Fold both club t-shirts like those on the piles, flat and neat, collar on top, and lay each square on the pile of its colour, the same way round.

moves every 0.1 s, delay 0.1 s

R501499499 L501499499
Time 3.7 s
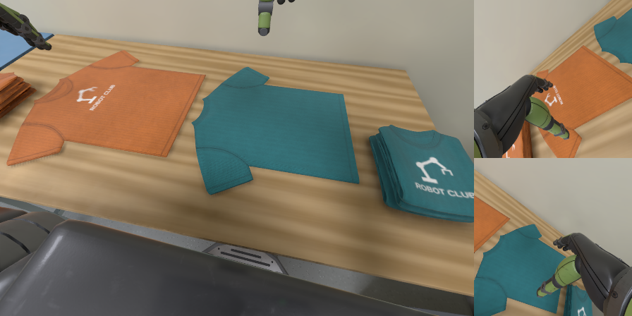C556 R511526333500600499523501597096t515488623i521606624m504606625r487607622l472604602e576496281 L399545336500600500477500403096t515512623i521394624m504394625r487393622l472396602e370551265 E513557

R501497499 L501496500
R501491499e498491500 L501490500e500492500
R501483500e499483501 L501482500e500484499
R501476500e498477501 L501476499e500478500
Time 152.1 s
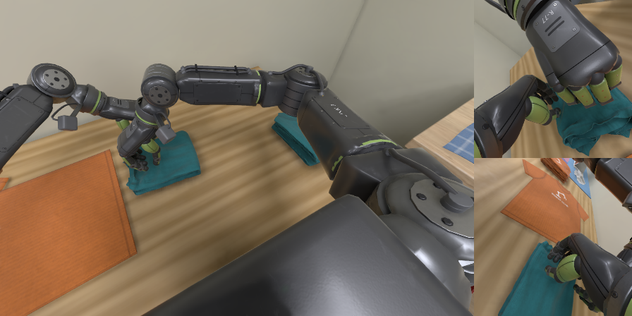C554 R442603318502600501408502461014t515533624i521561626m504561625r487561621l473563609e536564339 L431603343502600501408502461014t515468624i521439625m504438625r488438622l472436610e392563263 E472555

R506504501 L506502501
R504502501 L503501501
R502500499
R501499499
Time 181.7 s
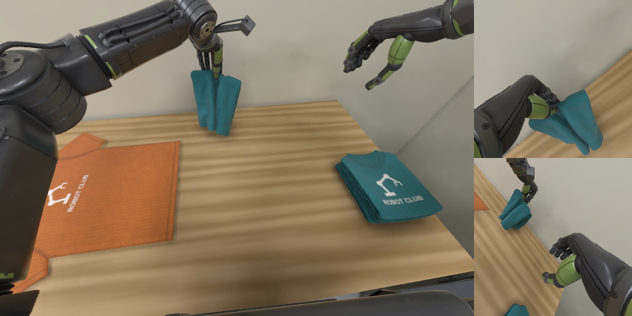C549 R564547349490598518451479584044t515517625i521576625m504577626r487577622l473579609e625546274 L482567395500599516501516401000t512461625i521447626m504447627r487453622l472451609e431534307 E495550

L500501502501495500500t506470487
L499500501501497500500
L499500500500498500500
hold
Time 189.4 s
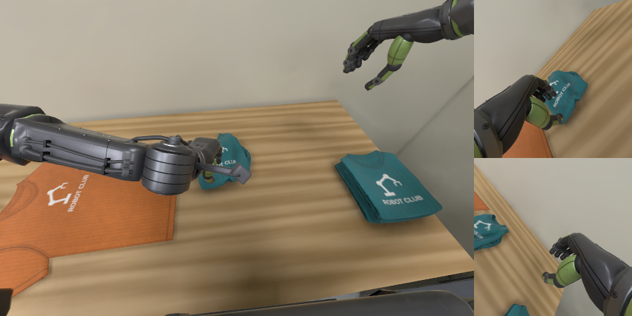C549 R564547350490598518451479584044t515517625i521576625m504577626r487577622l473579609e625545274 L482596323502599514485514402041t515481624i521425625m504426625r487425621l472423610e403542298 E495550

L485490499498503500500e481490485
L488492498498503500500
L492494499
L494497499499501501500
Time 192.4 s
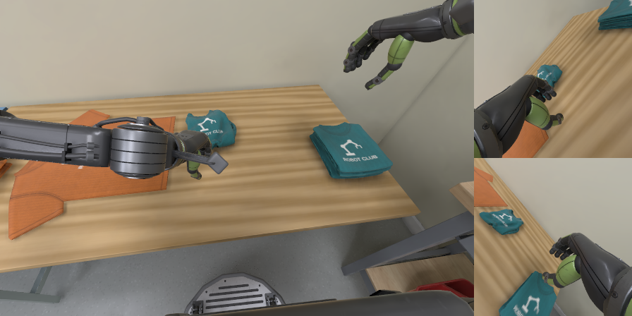C549 R564547350490598518451479585043t515518625i521576625m504576625r487577622l473579609e625545274 L476592323502599510479510403041t515481624i521425625m504426625r487425621l472423610e393538290 E495550

R483513504t500507499i500496500m500498500 L496503506502499499500
R477519507500499501500t500496500i500501500m500500501 L494505509502499499500
R472523508500498501500 L493505512503499499500
R468526509500497501500 L492506514503499498500
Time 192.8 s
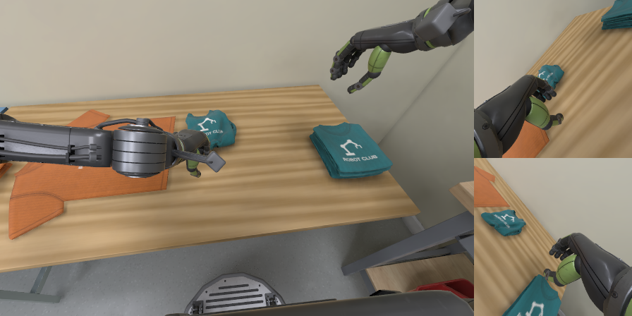C549 R558553352489598518450479584034t515525624i521573625m504574625r487575622l473577609e624547277 L475593326503599512480512403041t515481624i521425625m504426625r487425621l472423610e392540290 E495550

R466528510 L492506514503499498500
R465530510501498501500m500500499 L491507515503498498500
R465530510501497502500 L492507515503498498500
R465530510500497502500 L492507515503498498500
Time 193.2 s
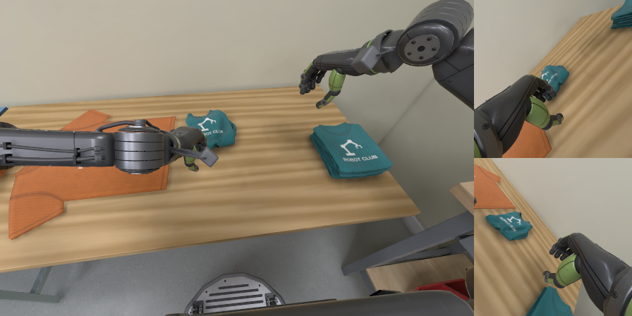C549 R544566356487598517447479582040t515520624i521575625m504574626r487575622l473577609e620550284 L472596333505599516483517403041t515481624i521425625m504426625r487425621l472423610e390544288 E495550

R465530510500498501500e485509520 L492506515503499499500
R465529510500498501500 L491507515503499499500e495505496
R466529510501498501500 L492507515504498498500e496506497
R466530510500498501500 L492506515504498498500e496506497
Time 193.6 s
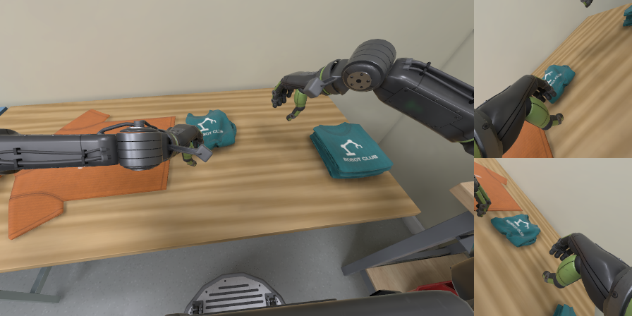C549 R529579361484597516445478580040t515520624i521575625m504574625r487575622l473577609e613555293 L468599340506598520485521403041t515481624i521425625m504426625r487425621l472423610e388546286 E495550

R466529511500498502500 L492506515503498498500
R466530511500497501500 L492507516503498498500
R466530510501497501500 L493507515503499498500
R468528509501498501500 L493506513503499499500
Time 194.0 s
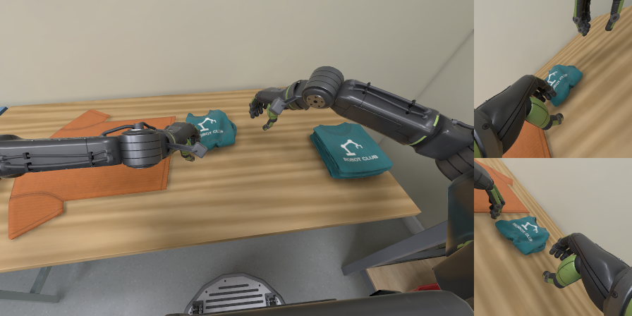C549 R514592366482597515442478578040t515520624i521575625m504574625r487575622l473577609e603561302 L465603347509596525488526404041t515481624i521425625m504426625r487425621l472423610e387550285 E495550

R471525508500498501500 L493505512503499499500
R477520507 L495504510503499499500
R483515505501499501500 L496503508502499499500
R488510503 L498502505
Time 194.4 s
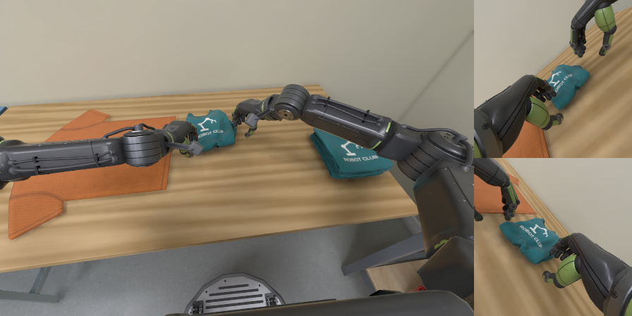C549 R501604370481597514440477577040t515520624i521575625m504574625r487575622l473577609e593568307 L462605353510595529490530405041t515481624i521425625m504426625r487425621l472423610e386553284 E495550

R493505501 L499501502
R497502500 L500499501
hold
hold
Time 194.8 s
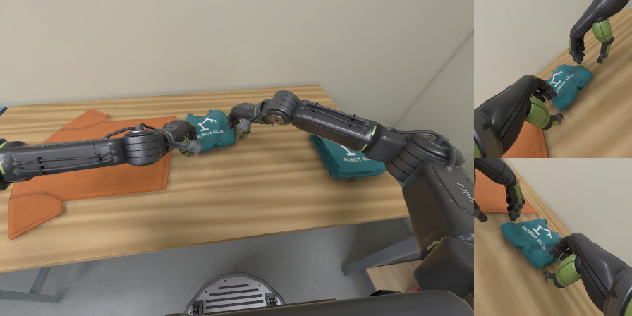C549 R498607371480597515440476576040t515520624i521575625m504574625r487575622l473577609e590570308 L461606355510595529491530405041t515481624i521425625m504426625r487425621l472423610e386553284 E495550

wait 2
R501499499
R502499499 L502499499
R502499499
hold
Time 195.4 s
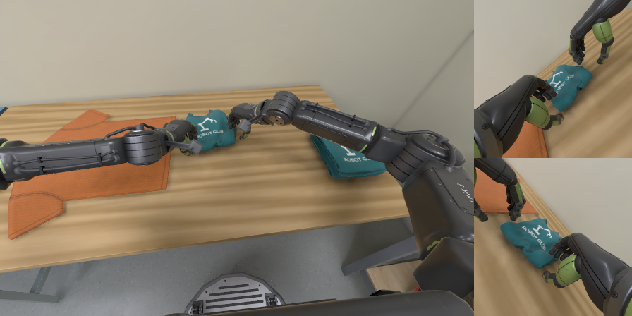C549 R498607371480597515440476576040t515520624i521575625m504574625r487575622l473577609e590570308 L462606355510595530491531405041t515481624i521425625m504426625r487425621l472423610e387553285 E495550

R501498499
hold
hold
R499501500 L500500500
R497503501499500500500 L500502502
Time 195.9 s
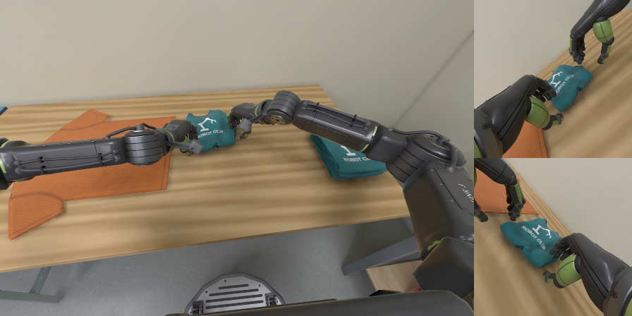C549 R498607371480597515440476576040t515520624i521575625m504574625r487575622l473577609e590570308 L462606355510595530491531405041t515481624i521425625m504426625r487425621l472423610e387553285 E495550

R495506503498500499500 L500506505
R495508505 L500509507499500500500
R494511505499499498500 L500511508e505502505
R494512504498499498500 L500512507499500500500
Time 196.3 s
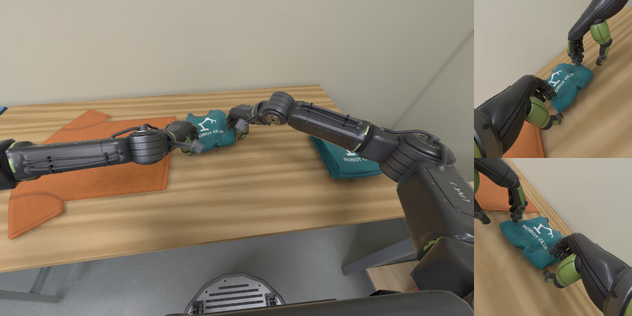C549 R496610373481597513439478577040t515520624i521575625m504574625r487575622l473577609e588571309 L462610358510595529491530405041t515481624i521425625m504426625r487425621l472423610e388555286 E495550

R495512504498500499500 L500512506499500500500
R496513503498500499500 L500512505499500500500
R497512503 L500511505499500500500
R497511502500500499500 L500512504
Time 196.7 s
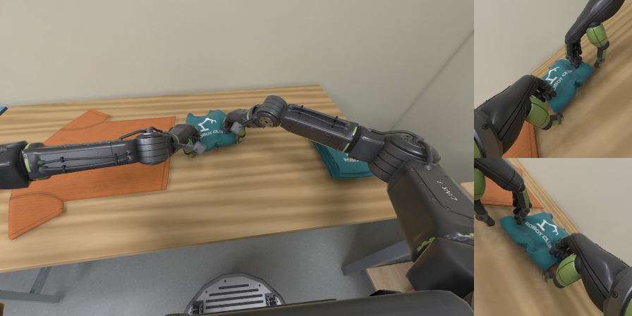C549 R494616374483598509438482577040t515520624i521575625m504574625r487575622l473577609e583573311 L462615361510596527491528404041t515481624i521425625m504426625r487425621l472423610e389557287 E495550

R499509501 L500509502
R500506500 L500505501
R500502500500500500500
L501501499
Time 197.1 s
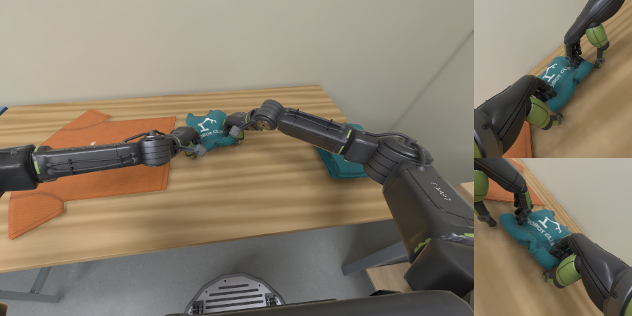C549 R493620375484598509438482577040t515520624i521575625m504574625r487575622l473577609e582575311 L461619362510596527491528404040t515481624i521425625m504426625r487425621l472423610e390559288 E495550

Rm500500501
Rt500499501i500499501
Rt500504501i500496501m500496501r500494500l500496500 Lt501496500i500504500m500504500r500504500l500503500
R500502500i500495500m500495500 L500501500t501495500i500505500m500505500
R499502501t500505500i500493500m500494500r500494500l500496500 L500501501r500505500l500503500
